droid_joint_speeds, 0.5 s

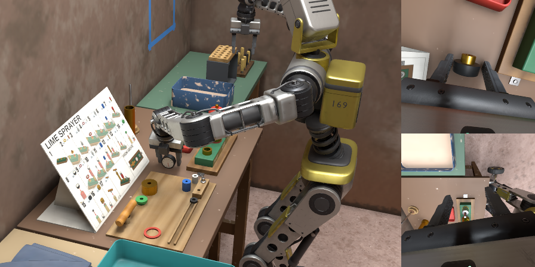R joints 109 78 -84 119 -74 110 121, 334 -335 292, 0 0 -100, -97 -23 0, 64. L joints 78 40 -100 92 92 -57 141, 464 123 26, 1 -33 -94, -100 -4 0, 57. Torso joints 395. Base. Camera -106 1689 1021, 25 -85 -47, -95 -30 4

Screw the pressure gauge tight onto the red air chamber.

[0.00, 0.00, 0.00, 0.00, 0.00, 0.00, 0.00, 0.42, -0.44, 0.26, 0.39, -0.13, 0.68, 0.29, -0.91, 0.48, 0.000, 0.000, 0.000, 0.000]
